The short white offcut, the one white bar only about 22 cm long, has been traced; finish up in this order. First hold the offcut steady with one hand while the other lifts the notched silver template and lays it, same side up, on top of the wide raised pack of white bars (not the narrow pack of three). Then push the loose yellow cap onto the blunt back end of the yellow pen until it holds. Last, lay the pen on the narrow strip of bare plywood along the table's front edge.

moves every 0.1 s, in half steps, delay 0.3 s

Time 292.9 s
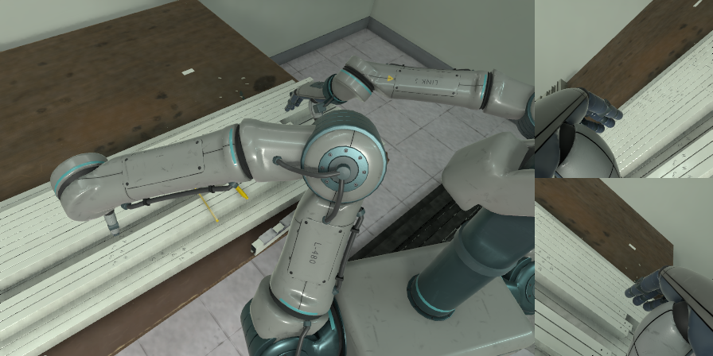C551 R538665425499600500439500580093t515490622i521603619m504605623r487605619l472601598e633602373 L437657349499600500560501420093t515510622i521397619m504395623r487394619l472398598e530582322

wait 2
Li501500500r500508502l500502501
Li502500500m501500500r500536501l501519507
Lm502500500r501558485l504543503
Li502500500r503562465l508561482
Lr504540461l509550468
Lr503517471l507528470
Ll503507486
Ll501501495
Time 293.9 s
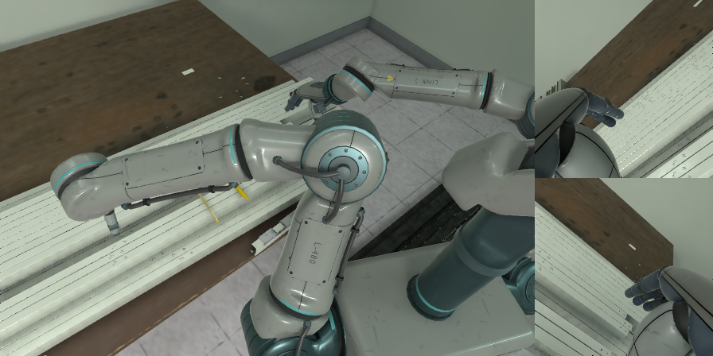C551 R538665425499600500439500580093t515490622i521603619m504605623r487605619l472601598e633602373 L437657349499600500560501420093t515510622i523397619m506395623r488451608l475440603e530582322

Lr500501497l501500497
Ri501500500r500493502l500498501
Ri502500500m501500500r500464501l501481507
Rm502500500r501442485l504457503
Ri502500500m502500500r503438464l509439482
Rr504460461l509450468
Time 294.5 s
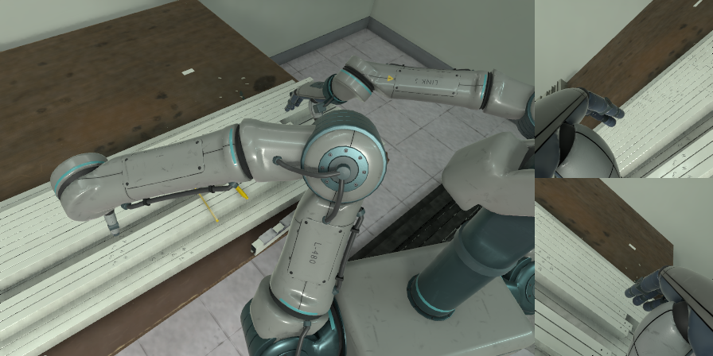C551 R538665425499600500439500580093t515490622i521603619m504605623r487604620l472601599e633602373 L437657349499600500560501420093t515510622i524397619m506395623r491468579l481467572e530582322

Rr503483471l507473470
Rr501495487l503492483
Rt500501500i500499500m500499500r500498494
R498510490t500508500i500494502m500494500r500499497l501499497
R494526477500498500500t500510502i500496501m500495501r500499497l501500497
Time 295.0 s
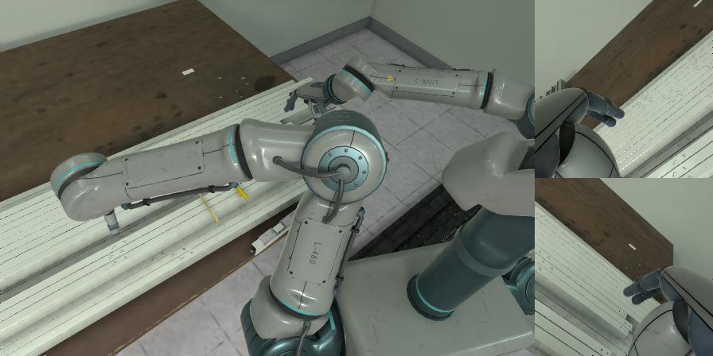C551 R538665425499600500439500580093t515490622i524603619m506605623r491533584l480534578e633602373 L437657349499600500560501420093t515510622i524397619m506395623r491469578l481467571e530582322

R492544457500496500500t500504500i500497501m500495500r500500499l501500499
R488560443500494500500t500503500i500497501m500496500
R486568433500494500500t500500499i500497501
R485574430500494500500t500502500m500496500
R483572430500494500500t500502500m500499500
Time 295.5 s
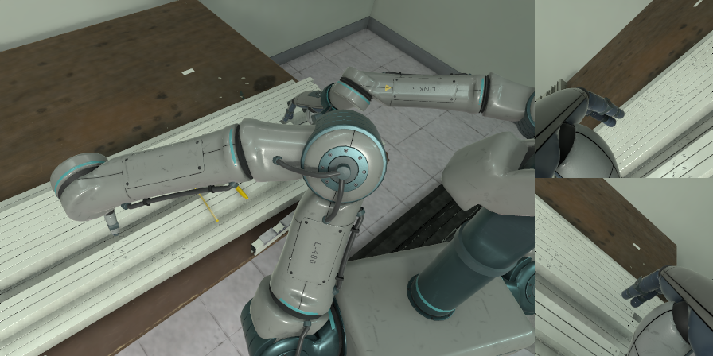C551 R536670420499600500438500579087t515498623i524599621m506600623r491531578l481532570e633602373 L437657349499600500560501420093t515510622i524397619m506395623r491469578l481467571e530582322

R485576428500494500500t500516500i499493501m500492500r500499497l501500498
R486572431500494500500t500500499i500499500m501500500r500500499l501500500
R485566436500494500500t500509500i500494501m500494500r500500498l501500499
R487556447500496500500t500493500i500502500m500503500r500501501l501500501
R493540461500496500500i500502500r500500501
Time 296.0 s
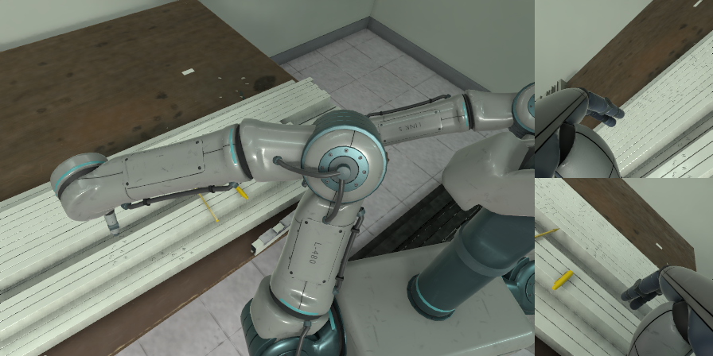C551 R533690401500600500434500575078t515502623i524595622m506595623r491531578l481532570e627603374 L437657349499600500560501420093t515510622i524397619m506395623r491469578l481467571e530582322

R497522478
R500510492
R500502498
R500500500
hold
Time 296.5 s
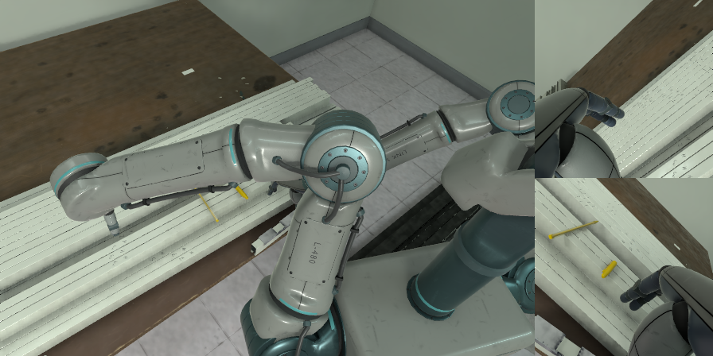C551 R530702389500600500431500573077t515502623i524594622m506594623r491531578l482532570e620606377 L436657349499600500560501420093t515510622i524397619m506395623r491469578l481467571e530582322

L500502500
L499508504498502500500
L494518510496504501500
L492532516494506499500
L489548523492510500500
L486564528492512500500
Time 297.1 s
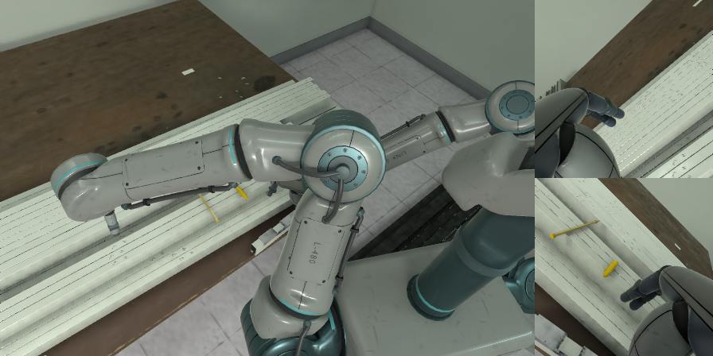C551 R530703389500600500431500573080t515500622i524595622m506595623r491531578l482532570e619606377 L436657349499600500560500420093t515510622i524397619m506395623r491469578l481467571e529582322

L487578530489514498500
L487592530487514499500
L489610529487516499500e437536548
L492628529487522499500e427544546
L497634530489528505500e424542533
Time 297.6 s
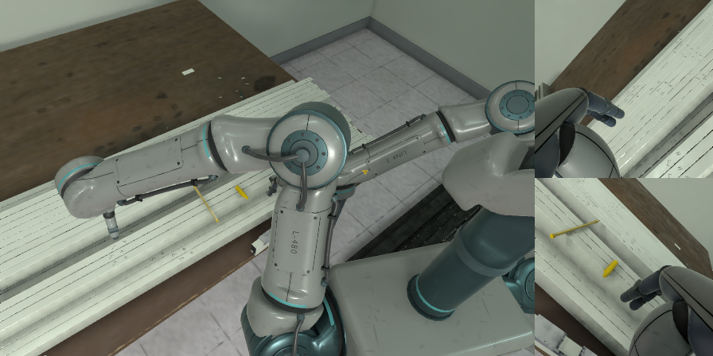C551 R530703389500600500431500573080t515500622i524595622m506595623r491531578l482532570e619606377 L433672355499600492552493415093t515510622i524397619m506395623r491469578l481467571e519584329

L503616530491532513500e430532515
L507586529494536518500e442516499
L514558532496538519500e452506487
L519544535495538522500e456500478
L527544537493540522500m502497500e457502475
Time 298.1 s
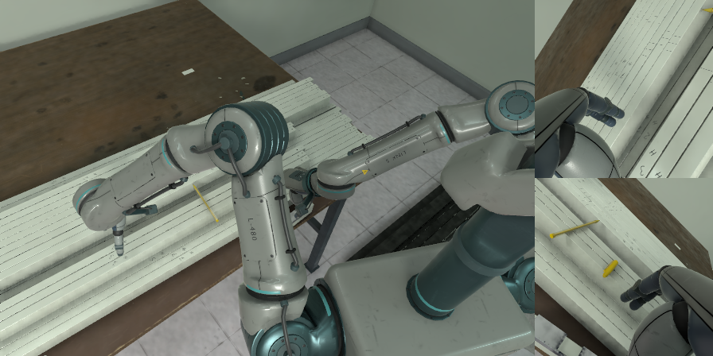C551 R530703389500600500431500573080t515500622i524595622m506595623r491531578l482532570e619606377 L431704363494598481532484407093t515510622i524397619m506395623r491469578l481467571e501594339

L532552540486542520500m505493500e456508480
L538556540479544515500i503500500m506493500e457512482
R492506510 L551558539474546512500i507500501m508491500e450516481
L483508496501488494500t500499500i510502501m509492499e505502505
L489508505500496498500i515504503m509490499e500500502
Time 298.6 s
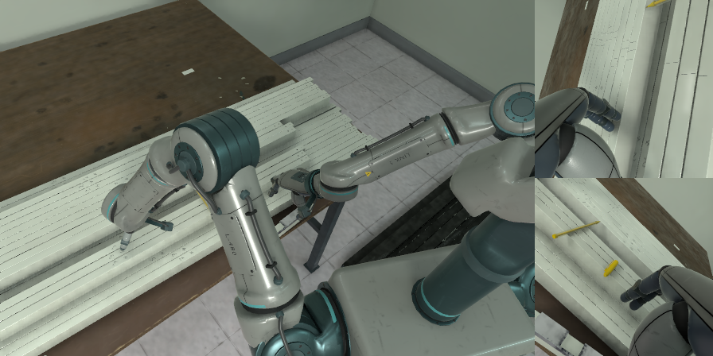C551 R531702387500600501431499573080t515500622i524595622m506595623r491531578l482532570e619606377 L435711372466593487502487401093t515510622i517396619m501401623r491469578l481467571e490593332

L509514522491518506500t500499500i508505502e481500488
R498498499 Li504503501m500501500
hold
Li503502501m501504500
Lm501505501
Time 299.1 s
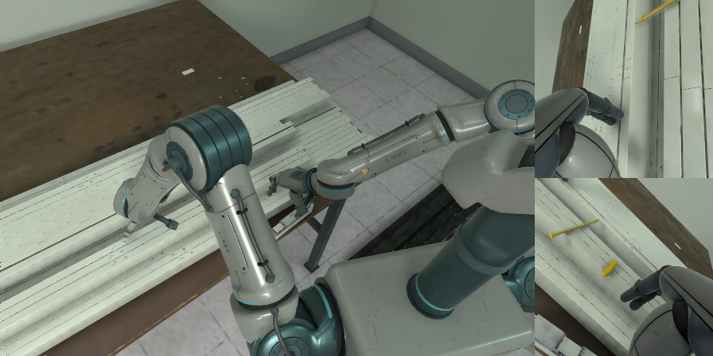C551 R530703389500600500431500573080t515500622i524595622m506595623r491531578l482532570e619606377 L437710380457590494490488401093t515509622i523397619m507393623r491469578l481467571e490592331

L503502497t500488500i502500500m501514501
L503480497i502499500m500514501
L511468493487504499500t500489500i502499500m500512500e437480402
L521464493484512500500t500489500i500499500m499511500e391500353
L533468492482520500500t500489500m500512500e387530356
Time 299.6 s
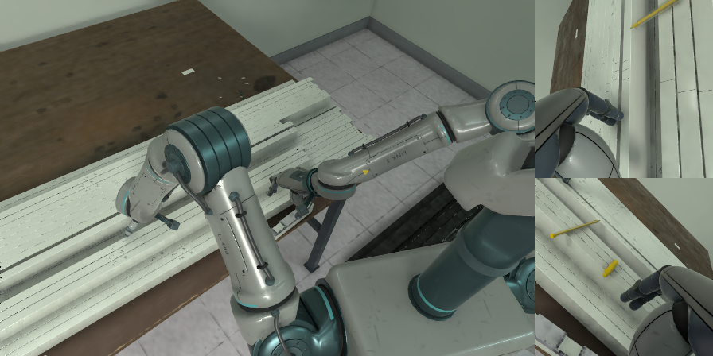C551 R530703389500600500431500573080t515500622i524595622m506595623r491531578l482532570e619606377 L438710379457590493488486402093t515507622i522397619m507396623r491469578l481467571e489592329

L539474491478524501500t500490500m500512500e421540400
L548482486473528498500m500512500
L551484488470528497500t500496500m500505500
L552484486472528496500t500497500m500505500
L552486484476530495500t500497500m500503500
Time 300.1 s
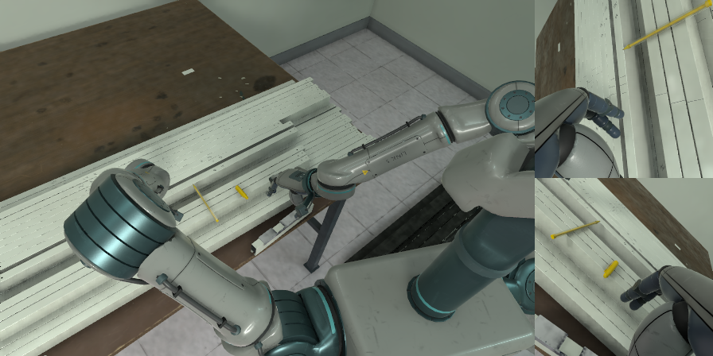C551 R530702388500600500431500573080t515500622i524595622m506595623r491531578l482532570e619606377 L444702377455588485476472407067t515488622i524397619m506417623r491469578l481467571e468594300

L550490486478532493500t500497500
L549494488479532491500t500497500
L551496490483532488500t500496500
L552494492485532487500t500503500i500501500m500501500e477530499
L550494492485532487500t500499499i500505502m500505499r500501498l501501498e476532504
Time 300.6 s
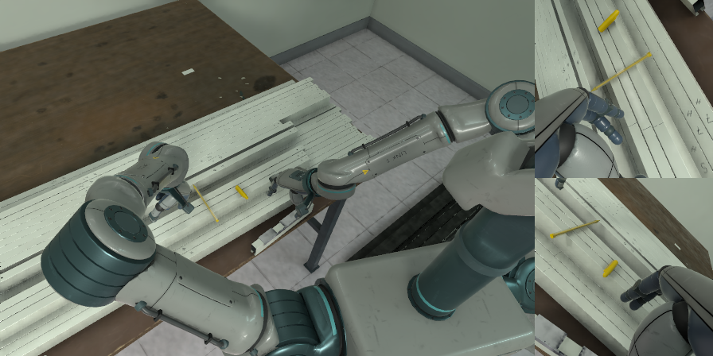C551 R530703389500600500431500573080t515500622i524595622m506595623r491531578l482532570e619606377 L457698373453586478451454426057t515483622i524396619m506425623r491469578l481467571e464598296

L547496491485532487500t500504500i500504501m500500499r500500499l501500500e482524510
L547496491486532485500t500496500i500509503m500499500
L546498493490534484500i500510502
L542502496494534483500t500501500i500511502
L538502495496532482500i500510501
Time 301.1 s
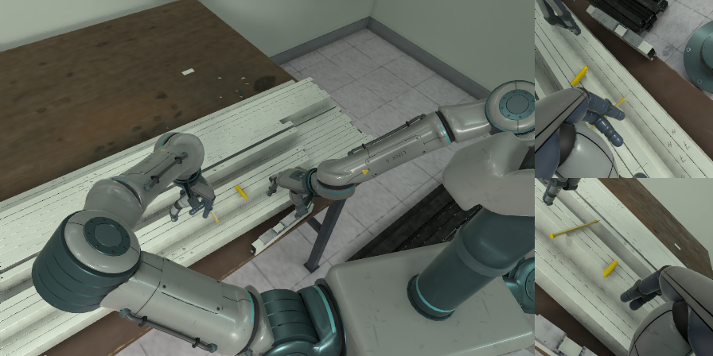C551 R530703389500600500431500573080t515500622i524595622m506595623r491531578l482532570e619606377 L470696371455587479429452449053t515482622i524399620m506428623r491469578l481468570e459604297

L538504495498534482500t500503500i500516501
L536504496500534482500t500500499i500505500m500502499l501500500
L536504496500534482500t501486497i500508500m500509498r500501497l501501497
L534504496498532484500t500498500i500502500m500499500r499500500l501500500
L534506496498532484500t500500501i500505500m500497501r500500501
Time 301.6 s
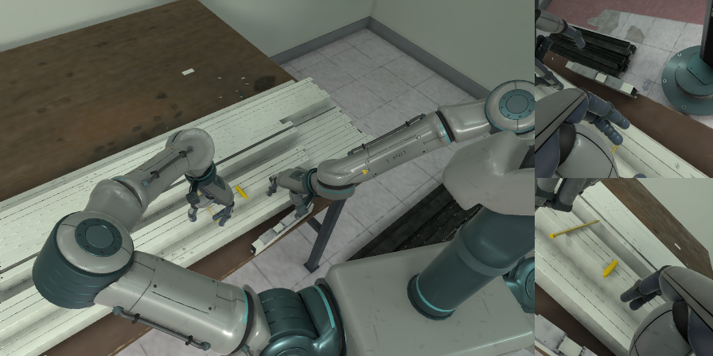C551 R530703389500600500431500573080t515500622i524595622m506595623r491531578l482532570e619606377 L482696370463592486411461478048t515483622i524414623m506426623r491469578l482468571e456610299

L534506496502534481500t500501501i500502500m500497501r500500501
L532508496504534481500t500501501i500503500m500498501
L526510496506532482500m500499500
L521512495508532482500t500501500
L519514495510532481500
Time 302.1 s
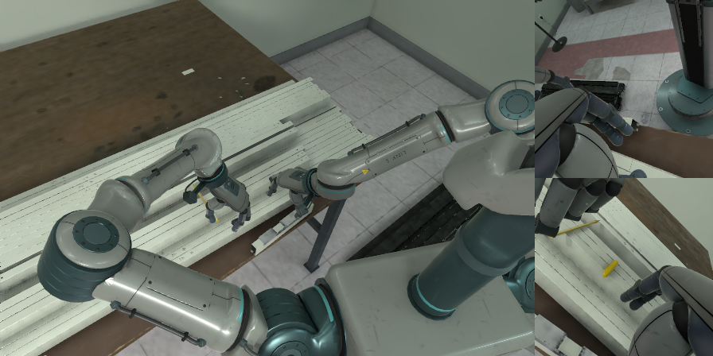C551 R530703389500600500431500573080t515500622i524595622m506595623r491531578l482532570e619606377 L493698369477597497403478512039t515479622i524424623m506427623r491469578l482468570e453615303

L519516493510530481500
L517516494510530481500
L518516496512532481500
L518514496512532481500
L518516496512530481500
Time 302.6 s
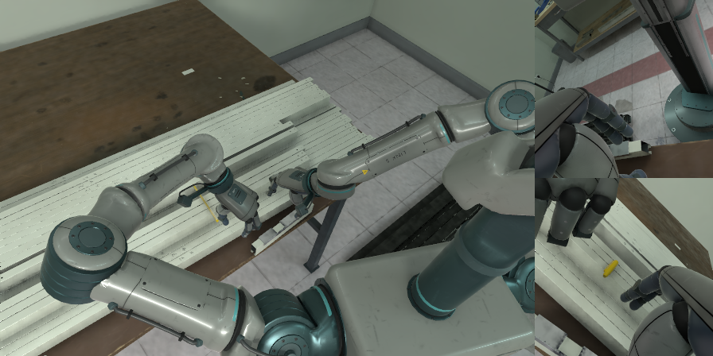C551 R530703389500600500431500573080t515500622i524595622m506595623r491531578l482532570e619606377 L500701368495599509408492539038t515479622i523426623m506426623r491469578l482468570e451621304

L516516496510530483500
L516514496511528485500
L514510497507522488500
L508508498504514491500
hold
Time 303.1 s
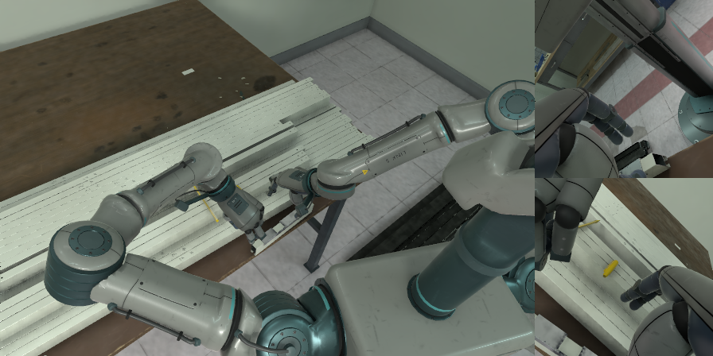C551 R530703389500600500431500573080t515500622i524595622m506595623r491531578l482532570e619606377 L506706367516597518424501564038t515479622i523426623m506426623r491469578l482468570e450626306

L500502500501502498500
L500500500
hold
R502502501
R508518508 L505508503
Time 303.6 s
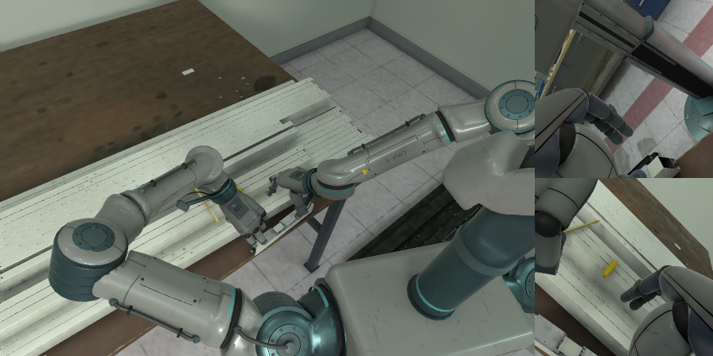C551 R530703389500600500431500573080t515500622i524595622m506595623r491531578l482532570e619606377 L508707367525595519432503573038t515479622i523426623m506426623r491469578l482468570e450628308

R516536515 L507516504502498501500
R520554522 L510522508
R520566524500502500500 L513526509504498501500
R514560515 L515526511
R505548505 L513524509504500501500
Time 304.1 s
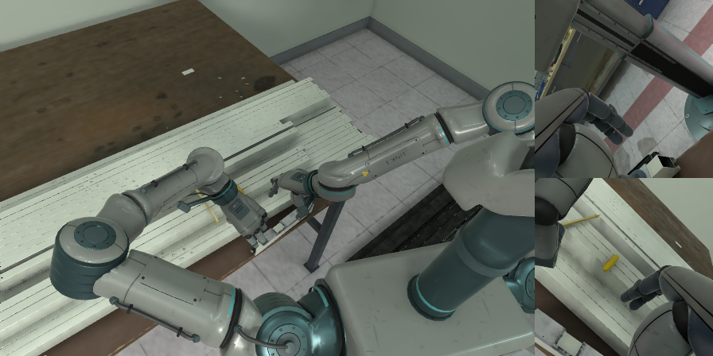C551 R532706390500600500431500573080t515500622i524595622m506595623r491531578l482532570e620608379 L509709367525595520432503573038t515479622i523426623m506426623r491469578l482468570e450628309

R500532500 L508518506
R500520500 L507512504502498500500
R500510500 L504506501
hold
hold
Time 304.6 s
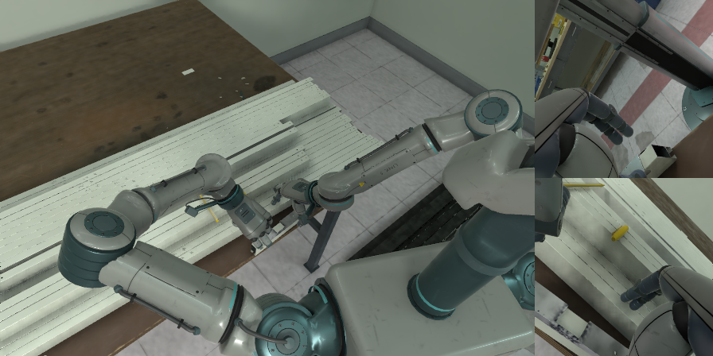C551 R534720394500600500432500573080t515500622i524595622m506595623r491531578l482532570e618617383 L512715370524594523431500573038t515479622i523426623m506426623r491469578l482468570e451629314

hold
R501496498t500511499i500488501m500489499 L499504502t500499500i500501500m500501500
R503492495m500489499 L499510502
R505494495t500511500i500489501m500488500 L500512500
R505498495t500508500i500488500m500488500 L500512498
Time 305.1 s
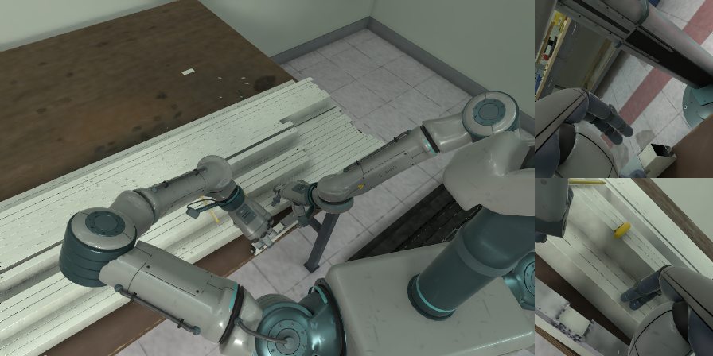C551 R534721394500600501432500573079t515500622i524594622m506595623r491531578l482532570e618618383 L512716370524594523431500572038t515479622i523426623m506426623r491469578l482468570e451630314

R505500495i500494500m500490500 L500514500
R503500495t500505500i500496500m500495500e509504502 L500518500
R503500495t500506500i500497500m500497500 L500518500
R505500495t500498500 L500516500
R505498495t501509498i499491499m500492498r500499497l501500498 L500516500
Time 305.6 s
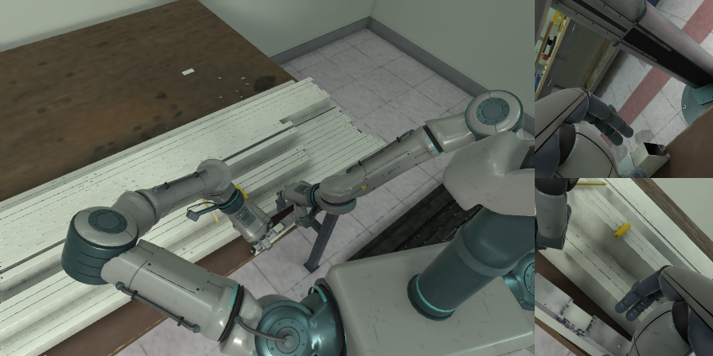C551 R536720392500600500432500573046t515515622i524577623m506576623r491531578l482532570e619617383 L512720370524594523431500572036t515478622i523427623m506427623r491469578l482468570e451631315

R505500495t500502500i500499500m500499500r500500499l500501501 L500516500
R504500493 L500514500
R503502495t500502500i500501500m500501501l500500501 L500514500
R501508498t499500500i500502500m500502501l501500501 L500512500
R501514498i500501500 L500510500
